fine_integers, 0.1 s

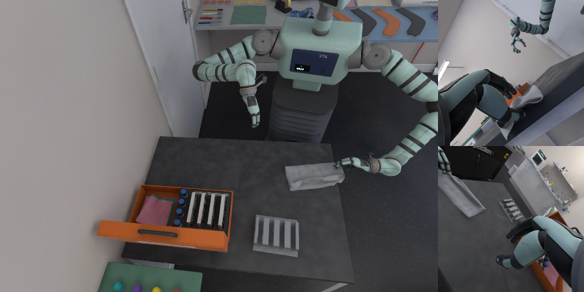R 427 -182 220, 0 0 -100, 88 47 0, 36, tips 13 15 104, 18 63 105, 3 64 105. L 433 204 26, 24 -75 -61, -20 58 -79, 31, tips 13 -15 105, 18 -58 105, 4 -58 105. Base. Camera 1118 -35 1010, -54 -25 -80, -32 94 -8
42718,-18241,22001,16192,26888,-13,3560,1275,1521,10397,1765,6328,10524,348,6354,10511,43294,20384,2573,-4285,26767,-13092,3083,1271,-1452,10465,1770,-5760,10528,382,-5830,10536,0,0,0

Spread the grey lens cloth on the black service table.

42715,-18236,22005,16191,26887,-14,3570,1287,1500,10399,1761,6331,10521,351,6358,10507,43232,20572,2317,-4286,26769,-13085,2192,1271,-1952,10465,1770,-5260,10528,382,-5330,10536,0,0,-1
